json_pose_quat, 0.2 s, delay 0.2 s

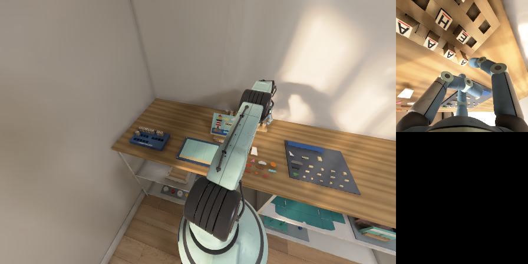R -226 -699 78, -25 -5 -97, -94 -21 26, 36, tips 0 28 102, 21 12 146, -21 12 146. Base. Head -73 46. Camera -8 133 728, 20 -67 -72, -96 -28 0
{"arm": {"position": [-0.226, -0.699, 0.078], "rotation": [0.101, 0.772, -0.622, -0.083], "gripper": 0.036, "thumb": [0.000, 0.028, 0.102], "index": [0.021, 0.012, 0.146], "middle": [-0.021, 0.012, 0.146]}, "base": [0.000, 0.000, 0.000], "head": [-1.283, 0.801]}

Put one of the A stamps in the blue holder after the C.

{"arm": {"position": [-0.226, -0.699, 0.051], "rotation": [0.102, 0.772, -0.622, -0.082], "gripper": 0.035, "middle": [-0.021, 0.012, 0.147]}, "head": [-1.281, 0.800]}
